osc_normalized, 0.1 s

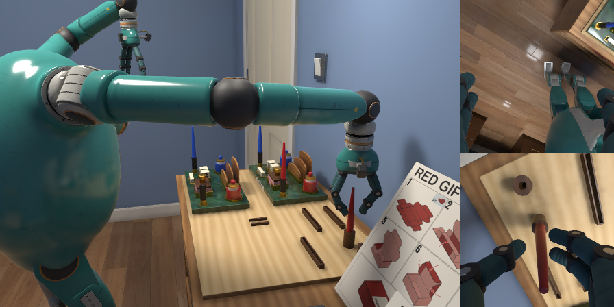R 471 -598 115, 1 0 -100, -68 74 0, 24, tips 0 -21 146, 12 20 147, -12 20 147. L 358 254 383, 0 -1 -100, 0 -100 1, 126, tips 0 75 145, 12 -74 147, -12 -74 147. Base. Camera -242 -1034 507, 60 74 -31, 77 -63 -3

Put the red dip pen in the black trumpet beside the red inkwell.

[0.000, 0.000, -0.041, 0.000, 0.000, 0.000, 0.75, 0.000, 0.012, 0.000, 0.000, -0.012, 0.000, 0.000, -0.010, 0.000, 0.000, 0.000, 0.000, 0.000, 0.000, 0.000, -1.00, 0.000, 0.000, 0.000, 0.000, 0.000, 0.000, 0.000, 0.000, 0.000, 0.000, 0.000, 0.000]
